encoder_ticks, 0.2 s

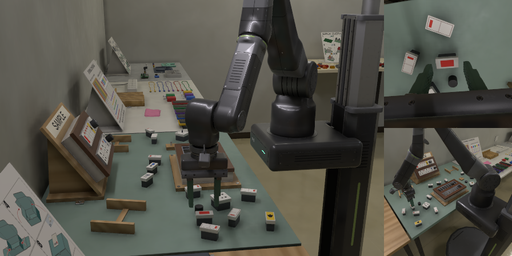R joints -52 52 91 0 37 -35, 409 345 66, 0 0 -100, 100 -5 0, 53. Torso joints 506. Base. Camera 552 1292 544, -11 -95 -29, -99 12 -1
1453,2645,3082,2048,2466,1649,53,506,0,0,2048

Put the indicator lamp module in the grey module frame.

1452,2658,3082,2048,2452,1650,53,506,0,0,2048
